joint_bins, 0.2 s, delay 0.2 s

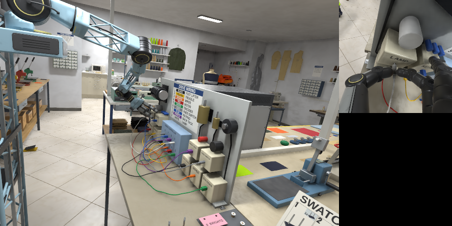R joints -7 99 53 87 38 -86 14, 729 386 173, 74 -26 -62, 2 -91 41, 7, tips 0 -18 160, 30 94 177, 0 12 162, -30 95 177. Torso joints 951. Base. Camera 230 -982 565, 43 87 -24, 90 -41 11

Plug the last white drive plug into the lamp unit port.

128 128 128 128 128 128 128 34 128 129 128 128 138 121 128 128 128 128 133 124 128 128 128 128
